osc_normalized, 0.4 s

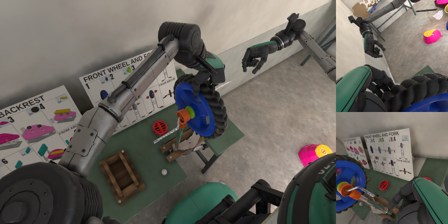R 430 -309 307, -48 75 -45, 87 39 -29, 9, tips 15 30 124, 16 64 126, 7 44 74, -10 40 67, -21 39 60. L 407 -28 396, -1 0 -100, 1 100 0, 44, tips 15 -17 124, 21 -75 126, 5 -76 125, -12 -75 122, -28 -71 109. Base. Camera 191 276 804, 42 -34 -84, -56 -83 5

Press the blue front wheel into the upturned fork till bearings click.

[0.000, 0.000, 0.000, 0.000, 0.000, 0.000, 0.82, 0.000, 0.000, 0.000, 0.000, 0.000, 0.000, 0.000, 0.000, 0.000, 0.000, 0.000, 0.000, 0.000, 0.000, 0.000, -0.002, -0.004, -0.063, 0.000, 0.000, 0.000, 0.39, 0.000, 0.000, 0.000, 0.000, 0.000, 0.000, 0.000, 0.000, 0.000, 0.000, 0.000, 0.000, 0.000, 0.000, 0.000, 0.000, 0.000, 0.000]
